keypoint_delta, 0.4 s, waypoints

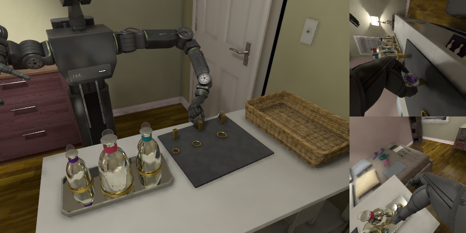R -473 297 606, 77 61 -20, -50 37 -79, 81, tips 13 -10 103, 18 89 104, 3 90 105, -11 90 102, -24 88 86. L 113 616 907, 30 77 -57, 88 1 47, 23, tips 13 -15 104, 13 -63 105, 5 -37 57, -9 -34 52, -18 -33 47. Base. Camera 673, 0 55 84, 100 0 0

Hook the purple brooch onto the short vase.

R500500500500500500500500500 L500482500487499493513499507t501488498i501512498m500500497r500500497l500500498 B500500500
